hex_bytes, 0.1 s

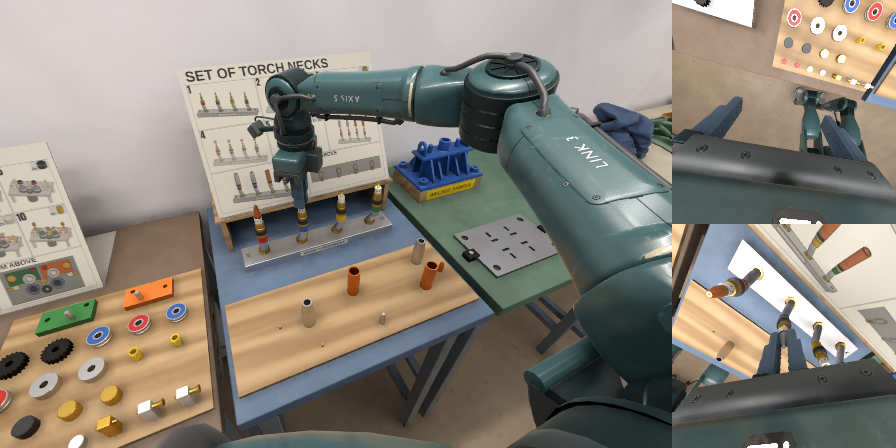R -71 357 487, 0 100 0, 24 0 97, 11. L -448 248 28, 0 100 0, 91 0 41, 110. Base. Head -24 41. Camera 1315, 0 65 76, 100 0 0

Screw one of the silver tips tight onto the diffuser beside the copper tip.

8007FF7FA8008006BCFFF800800800800800800000800800800800800
